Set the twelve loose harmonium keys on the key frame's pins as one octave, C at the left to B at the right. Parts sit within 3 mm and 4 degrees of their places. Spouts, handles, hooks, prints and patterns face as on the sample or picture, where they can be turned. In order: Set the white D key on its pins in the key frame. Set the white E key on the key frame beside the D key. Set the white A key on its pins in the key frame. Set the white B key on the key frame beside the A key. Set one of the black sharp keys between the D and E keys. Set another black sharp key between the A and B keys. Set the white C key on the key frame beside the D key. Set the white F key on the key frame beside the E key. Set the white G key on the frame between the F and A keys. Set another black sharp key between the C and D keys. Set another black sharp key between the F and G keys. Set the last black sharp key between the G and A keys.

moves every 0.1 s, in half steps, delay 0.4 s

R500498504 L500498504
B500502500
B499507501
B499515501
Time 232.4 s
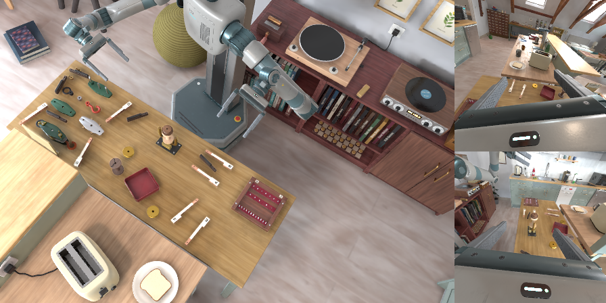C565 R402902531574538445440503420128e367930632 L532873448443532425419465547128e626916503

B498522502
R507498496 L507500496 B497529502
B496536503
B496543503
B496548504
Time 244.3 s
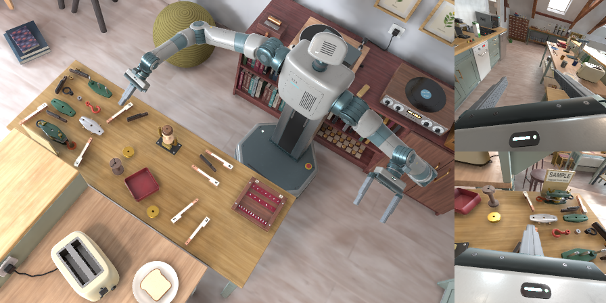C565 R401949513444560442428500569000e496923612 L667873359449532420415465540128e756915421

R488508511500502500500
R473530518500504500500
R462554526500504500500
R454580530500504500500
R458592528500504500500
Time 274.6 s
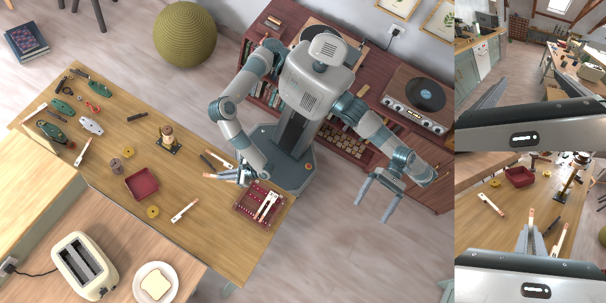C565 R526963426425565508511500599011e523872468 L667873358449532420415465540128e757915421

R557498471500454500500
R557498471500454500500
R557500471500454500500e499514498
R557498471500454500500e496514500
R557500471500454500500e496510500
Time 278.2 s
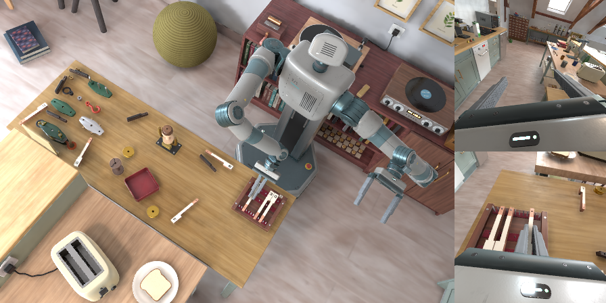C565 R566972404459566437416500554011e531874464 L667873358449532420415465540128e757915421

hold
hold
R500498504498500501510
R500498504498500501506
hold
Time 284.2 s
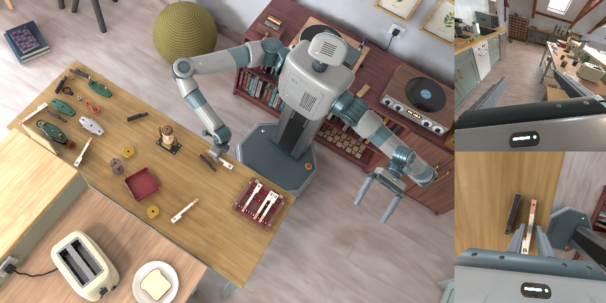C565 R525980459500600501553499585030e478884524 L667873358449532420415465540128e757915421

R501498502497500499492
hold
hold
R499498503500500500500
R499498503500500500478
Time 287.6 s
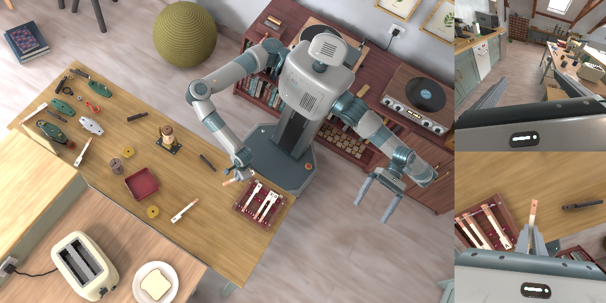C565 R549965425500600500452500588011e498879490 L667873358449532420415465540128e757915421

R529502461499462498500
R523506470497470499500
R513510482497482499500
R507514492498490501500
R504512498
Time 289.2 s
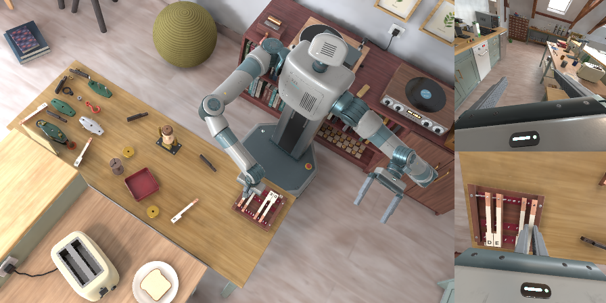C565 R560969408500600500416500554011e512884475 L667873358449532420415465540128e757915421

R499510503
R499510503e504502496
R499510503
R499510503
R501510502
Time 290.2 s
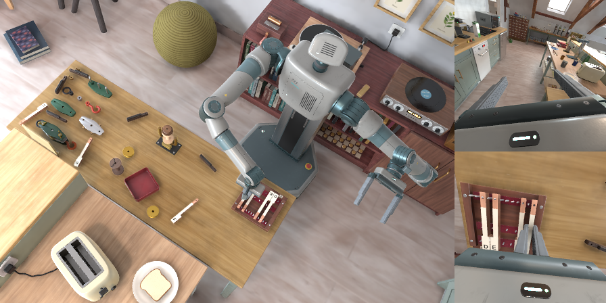C565 R560975408500600500416500554011e512886475 L667873358449532420415465540128e757915421

hold
hold
R499498503500500500510
R499498503500500500505
hold
hold
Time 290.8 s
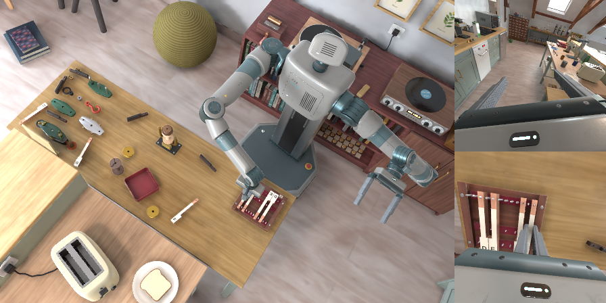C565 R560977408500600500416500554011e512887475 L667873358449532420415465540128e757915421

R501494502
R501484502
R498466505500498500500
R494444510498494501500
R484436517495488503500
R474442524491480505500
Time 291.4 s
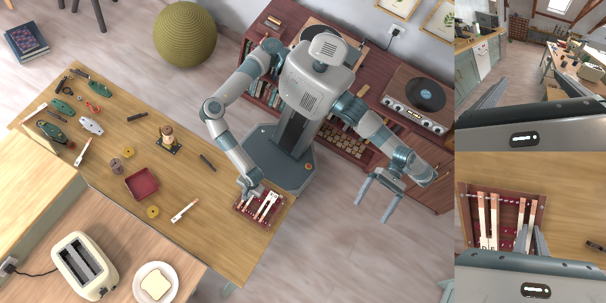C565 R560976408500600500416500554016e512887475 L667873358449532420415465540128e757915421

R463460537489472505524
R455478543485464505500
R450492548483460506500
R446498549482458505500
R447498551482458505500
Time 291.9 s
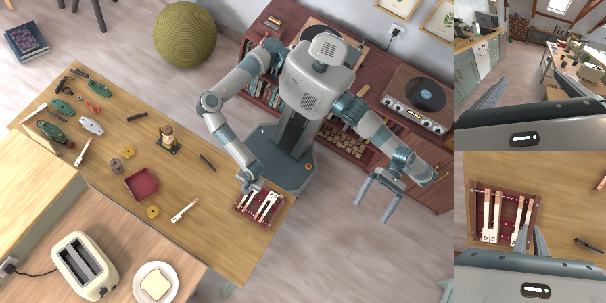C565 R557966410498600497411500546016e509881478 L667873358449532420415465540128e757915421

R447498551481458503500
R449498550481458503500
R446498549482458500500e441506597
R446498549482458500500e443506605
R446498549481458498500e448510609
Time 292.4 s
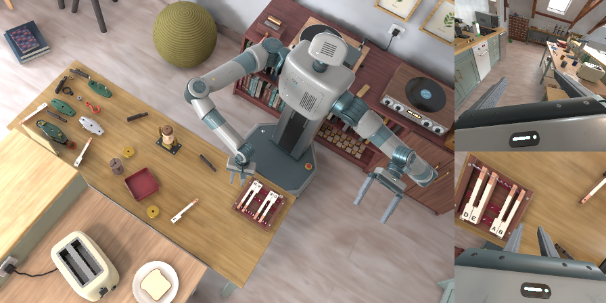C565 R546964421497598482401500517040e495878493 L667873358449532420415465540128e757915421

R449500550480458496500e452516614
R447498551482458496500
R447500551481458494500
R446498549483458493500
R446498549482458491500
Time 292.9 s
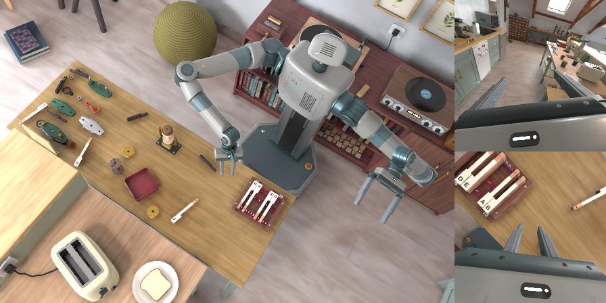C565 R533964432506594467402500481040e480880521 L667873358449532420415465540128e757915421

R446498549482458491500
R448500548484458490500
R450500548484458490500
R456502542487464491500
R463504534489470492500
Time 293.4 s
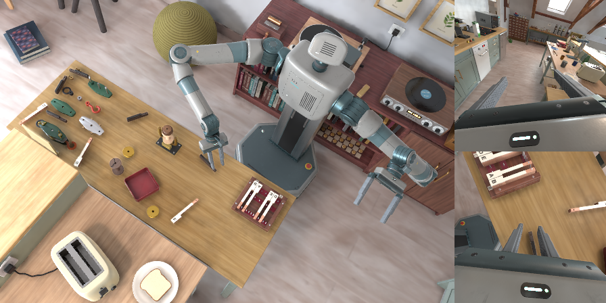C565 R522964443523588460413501451040e474885546 L667873359449532420415465540128e757915421

R476512523493480495500e501516520
R487518513496488497500
R495518507
R499514503
R501508502
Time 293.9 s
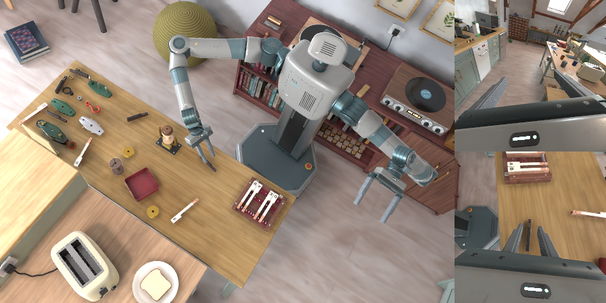C565 R512965451539582459428500431040e473890560 L667873359449532420415465540128e757915421

R501504502
hold
hold
hold
hold
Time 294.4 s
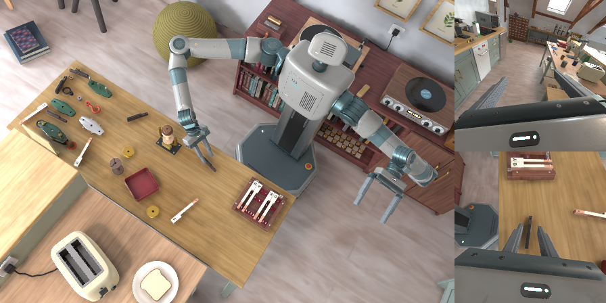C565 R512968452541582460430500429040e473891561 L667873359449532420415465540128e757915421

R502514504500500500490
R502528504
R503540505
R502540504
R500534504
R499524503
hold
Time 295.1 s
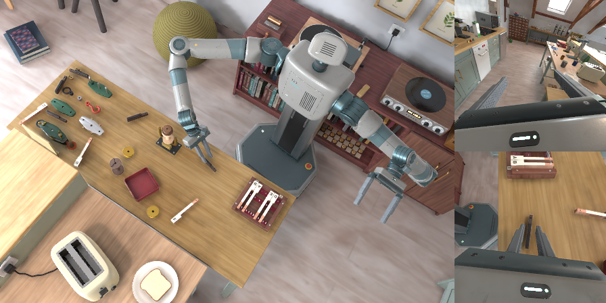C565 R512971452541582460430500429030e473893560 L667873359449532420415465540128e757915421

R501504502
hold
R501498502500500500492
hold
hold
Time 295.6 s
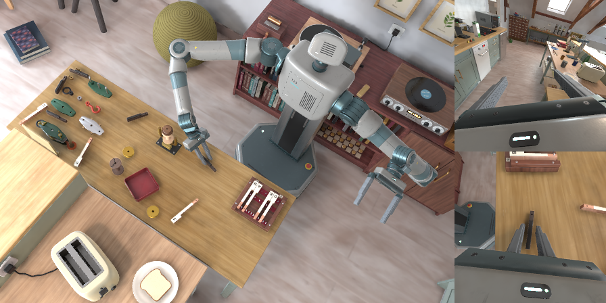C565 R512977452541582460430500429030e474896559 L667873359449532420415465540128e757915421

hold
R499498503500500500478
hold
hold
hold
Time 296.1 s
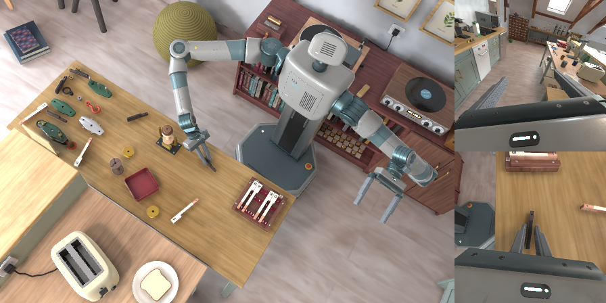C565 R512977452541582460430500429022e474896559 L667873359449532420415465540128e757915421

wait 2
R502488504
R503476501
R509450495498504501500
R520430486500510500500
R535422471500520500500e497452481
R552430456500528500500
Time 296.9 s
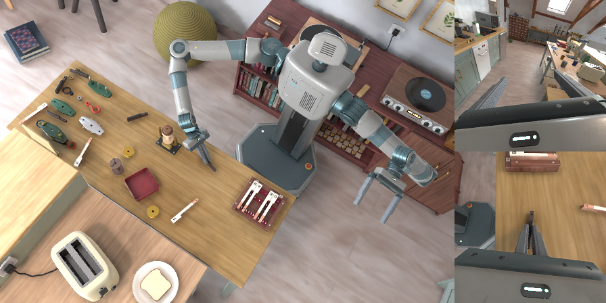C565 R512977452541582460429500429010e474896559 L667873359449532420415465540128e757915421

R567450442499536498500
R579470434499542498500
R583486429499546498500
R585494428498546501500
R585496428497548499500
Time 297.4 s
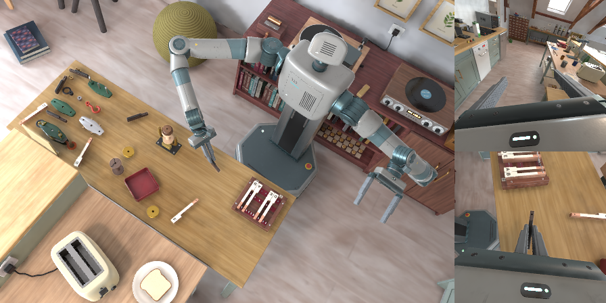C565 R518963446535582455421500439010e473888557 L667873359449532420415465540128e757915421

R583496429497548499500
R583496429499548498500e542532365
R583496429499548498500e555530356
R583498429500548500500e565528353
R582498427498548501500e576528354
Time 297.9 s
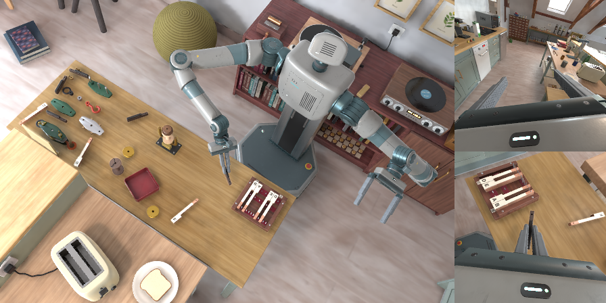C565 R538961428516582445404500472010e477889531 L667873358449532420415465540128e757915421

R583498429498548501500e589528357
R583496429498548501500e603522358
R582496432500546500500e612518367
R582498432500546500500e618518378
R580498433498544501500e625514388
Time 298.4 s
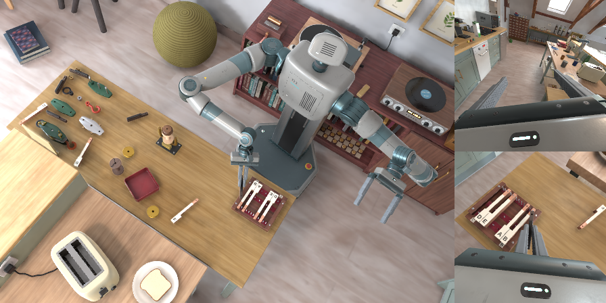C565 R555961413497582443400500504010e487894505 L667873358449532420415465540128e757915421

R576498437498542501500
R563500448498536501500
R548504462497528499500
R528510479497516499500
R513514491
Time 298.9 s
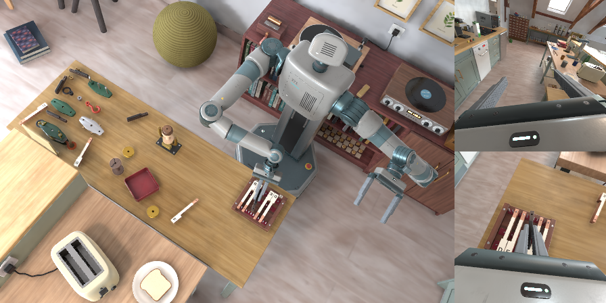C565 R573961397478583448408500539010e511898477 L667873358449532420415465540128e757915421

R504512498500502500500
R501508502
R501504502
hold
hold
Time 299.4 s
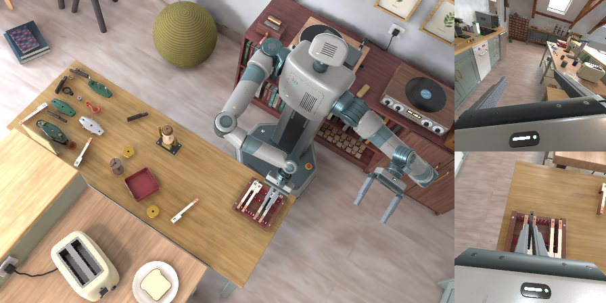C565 R581963390470582452415500553010e528901465 L667873358449532420415465540128e757915421

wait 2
R500502504
R500506504
R499510503
R499512503
R499512503
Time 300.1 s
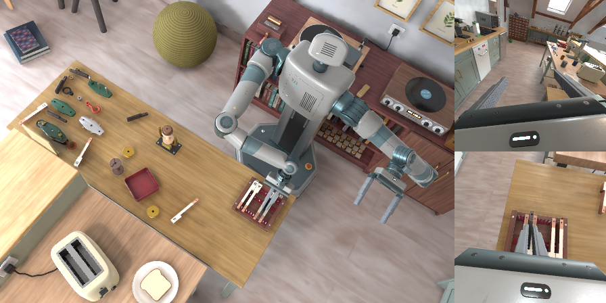C565 R581964390470582452415500553010e528902465 L667873358449532420415465540128e757915421

R501510502
R501510502
R501510502
R499510503
R499508503
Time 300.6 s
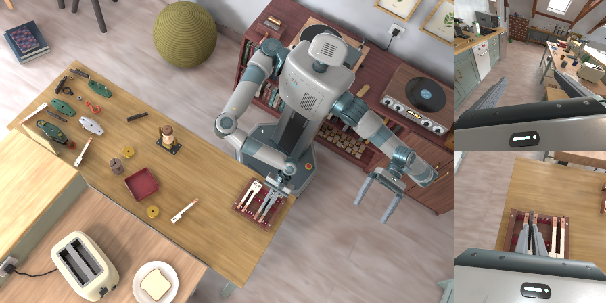C565 R581967390470582452415500553010e529903465 L667873358449532420415465540128e757915421

R500510504
R500510504
R500510504
R499508503
R499506503
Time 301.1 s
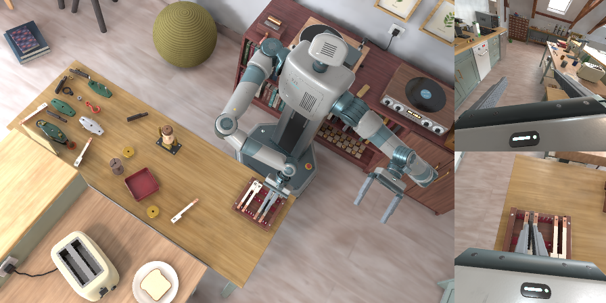C565 R581970390470582452415500553010e529905466 L667873358449532420415465540128e757915421

hold
hold
hold
R499498503500500500510
R499498503500500500505
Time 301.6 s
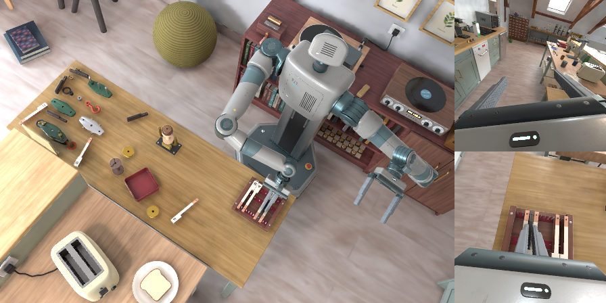C565 R581972390470582452415500553010e529906466 L667873358449532420415465540128e757915421

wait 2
R501496502
R501486502
R499472503
R494448505500498500500
R483430506500496500500
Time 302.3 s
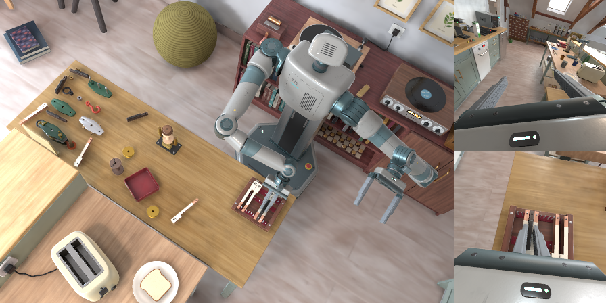C565 R581972390470582452415500553015e529907466 L667873358449532420415465540128e757915421

R459426507502488499500
R432436512504478498525
R401456516507470496500e396458568
R384476523509464495500e385466587
R373490528509460495500
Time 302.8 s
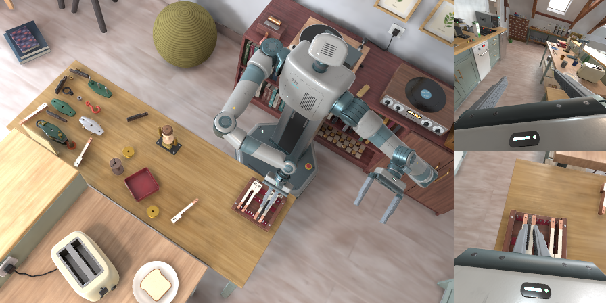C565 R579963390470582452415500552015e527902466 L667873358449532420415465540128e757915421

R372496531509458495500
R371496533510456497500
R373496537510456497500
R372498540511454499500
R372500544509454500500
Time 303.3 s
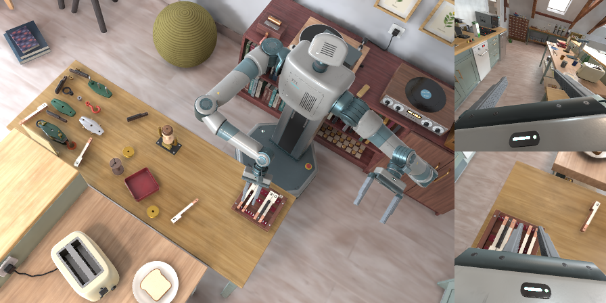C565 R556956394485586451404500529040e506894481 L667873359449532420415465540128e757915421

R374498548510454502500e450486588
R374498552510454502500
R378496555510454502500
R379498559511452504500
R383498561511452504500
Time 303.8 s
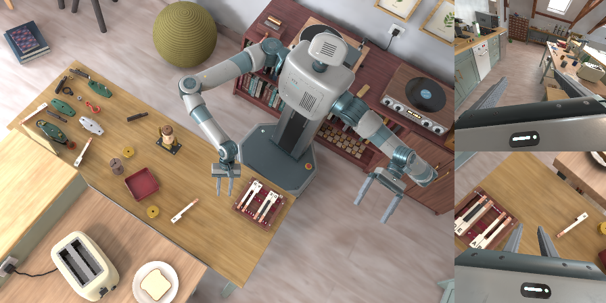C565 R528956402502590456400500495040e487891505 L667873359449532420415465540128e757915421

R385498565512452505500
R389498569510454506500
R391498573508454507500
R393498576508452507500
R395500580508452507500
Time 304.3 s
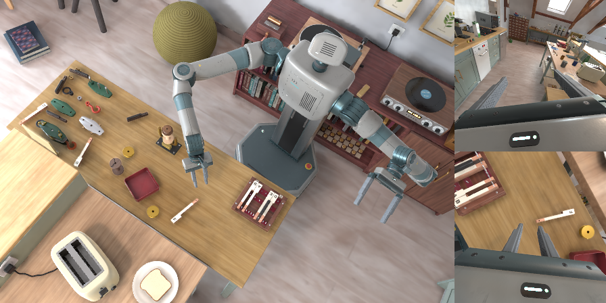C565 R501956415515593466408500460040e480890521 L667873359449532420415465540128e757915421

R398500583509452509500
R400500586509454509500
R404498589507454510500
R405498592507454510500e494484523
R407498596505454511500
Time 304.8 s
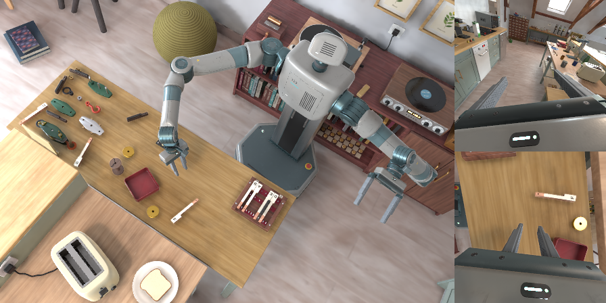C565 R475956433521596480431500428040e477890530 L667873359449532420415465540128e757915421

R411496599505454511500
R413498602504454512500
R414498606504452512500
R418498608504452512500
R420498612504454512500
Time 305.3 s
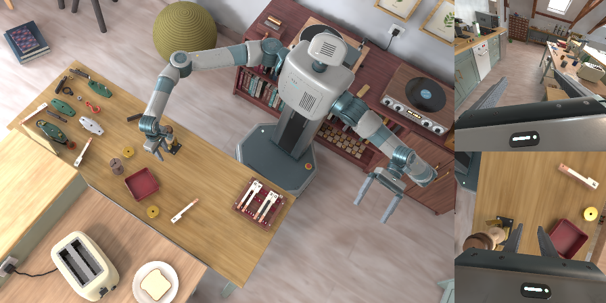C565 R454956453519598492460500408040e475888537 L667873359449532420415465540128e757915421

R423498615502454513500
R426498620501454511500
R430498623499454512500
R432500624499454512500
R437508624499454512500
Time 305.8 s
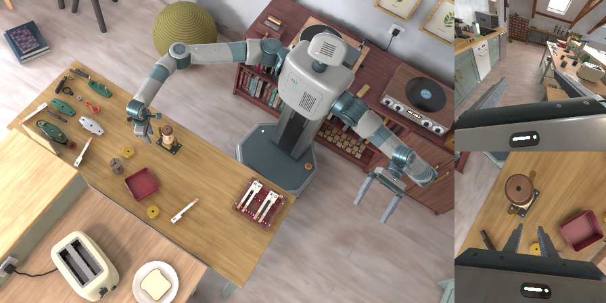C565 R438956474512599499491500400040e474887546 L667873359449532420415465540128e757915421

R441520619498458510500
R451536603497464508500e507510568
R464548583499472507500e505510549
R480554553500482504500
R489552528
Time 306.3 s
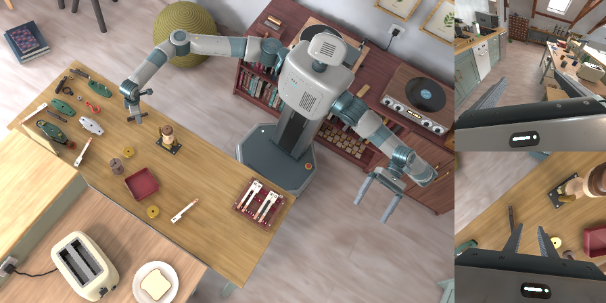C565 R423957501504600501526500404040e473887564 L667873359449532420415465540128e757915421

R496540511
R500526504
R503512501
hold
hold
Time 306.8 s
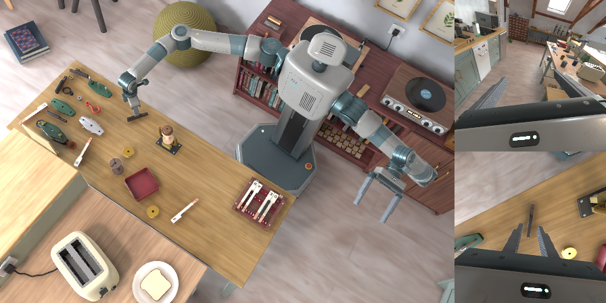C565 R416967515501600500542500409040e475890575 L667873359449532420415465540128e757915421

hold
R501498502498498501500
hold
R501506502500500500490
R503520501500500500500
R504534500
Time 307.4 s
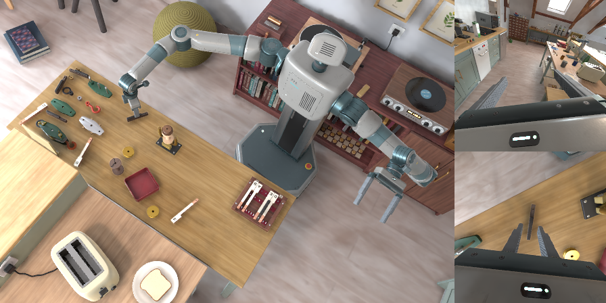C565 R416970515500600500542500409040e475891575 L667873359449532420415465540128e757915421

R503540501
R504536503
R501528502
R503516501
R503508501
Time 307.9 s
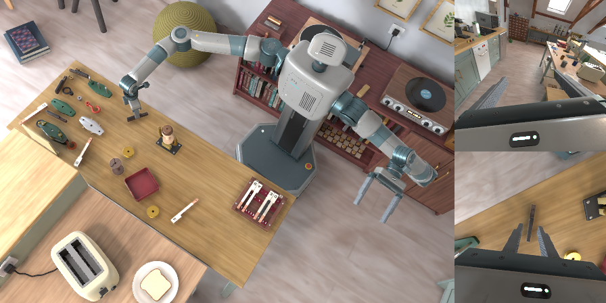C565 R416974515500600500542500409031e475892575 L667873359449532420415465540128e757915421

hold
R501498502
R501498502500498500492
hold
hold
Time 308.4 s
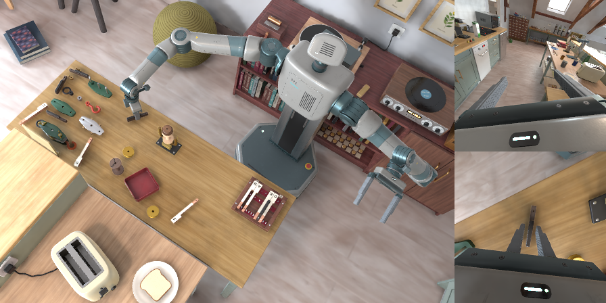C565 R417979515500600500542500409030e475895574 L667873359449532420415465540128e757915421

hold
R501496502498500501478
hold
hold
hold
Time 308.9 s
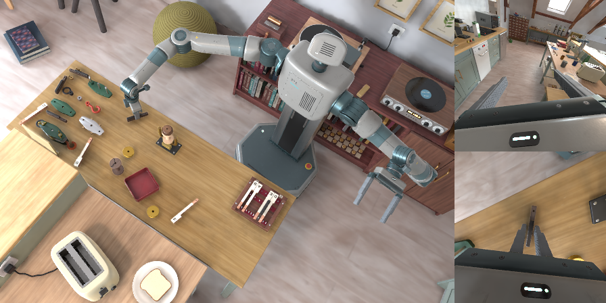C565 R416979515500600500543500410022e475895574 L667873359449532420415465540128e757915421

hold
hold
hold
R503498501
R504498500
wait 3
R500488500
R500474500
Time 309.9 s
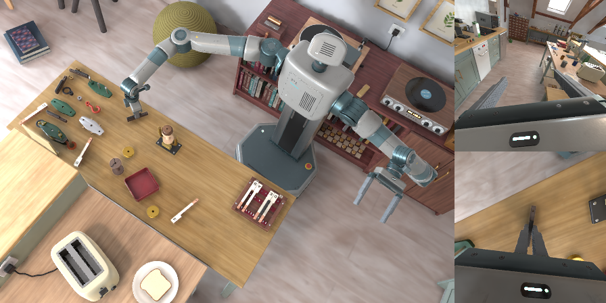C565 R417979515500600499543499410010e475895575 L667873359449532420415465540128e757915421

R500448500
R504426500
R510404497502504499500
R520394490502510499500
R537390475502518499500
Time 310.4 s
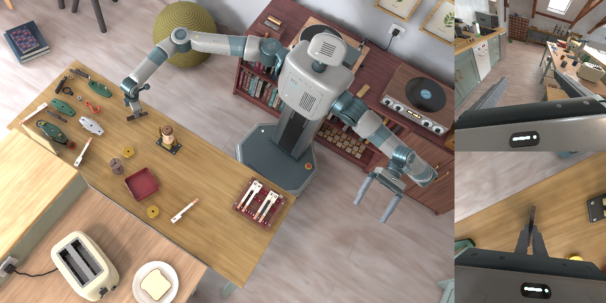C565 R416977514500600499543499410010e475894575 L667873359449532420415465540128e757915421

R553392462500526500500
R567394451500532500500
R575398444500538500500e498460487
R580402442500540500500e498460479 Le498500501
R584408440499542498500e497462472
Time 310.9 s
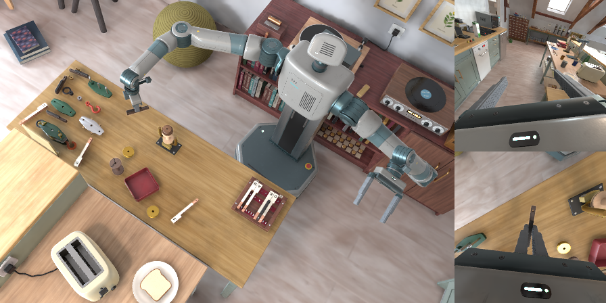C565 R421956512500600500536500407010e475887577 L667873359449532420415465540128e757915421

R587422438501542497500e497470463
R589434433499544498500e496470457
R593456431499546498500
R594476433499548498500
R594490433499548498500
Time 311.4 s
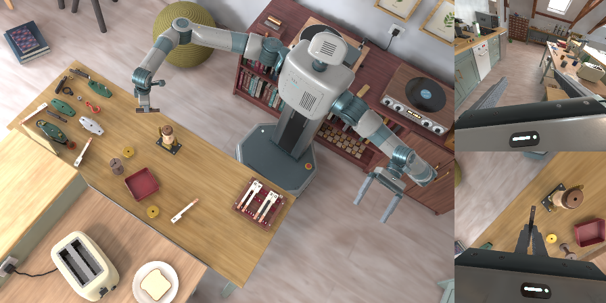C565 R437934499499600500508500400010e475879575 L667873359449532420415465540128e757915421

R593496431499548498500
R595500430499546498500
R595500430499546498500
R594500433500546500500
R594498433500548500500e504486433
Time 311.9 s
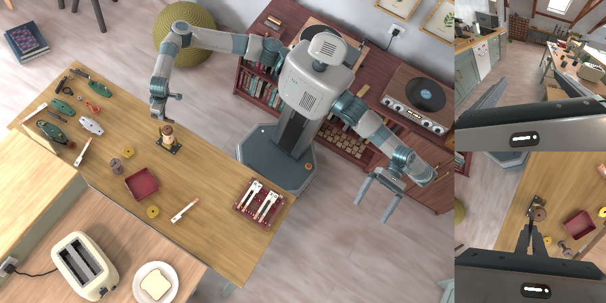C565 R457927483499600500472500404010e474874566 L667873359449532420415465540128e757915421

R594498433500548500500e507484429
R594498433499548498500e510484426
R593498431499548498500
R591498432499546498500
R592498434500546500500
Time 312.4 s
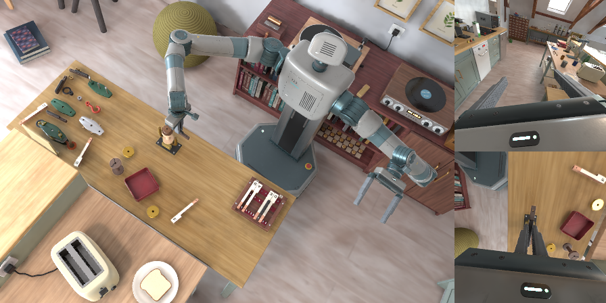C565 R478927467499600501440500420010e474873553 L667873359449532420415465540128e757915421

R594498433498546501500
R594498433498548501500
R594498433497548499500
R591498432499548498500e535486410
R591498432499548498500e542480410
